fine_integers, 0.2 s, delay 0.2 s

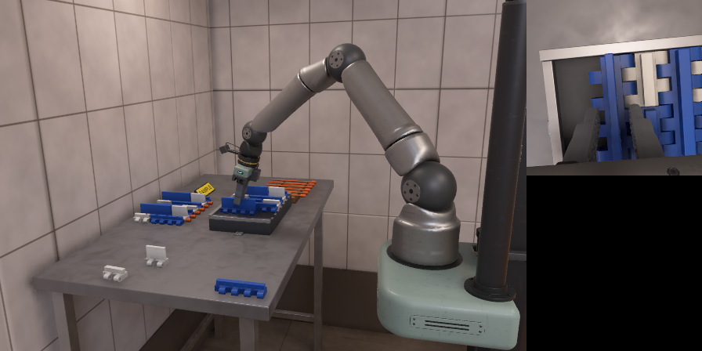R 578 -294 86, 26 -2 -97, -3 -100 1, 28. Base. Camera 149 1017 507, 25 -94 -24, -97 -25 -2
57844,-29423,8606,31013,-473,4128,2831,0,0,0

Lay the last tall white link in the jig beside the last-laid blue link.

58704,-27260,14994,31007,-474,4142,2831,3,12,0
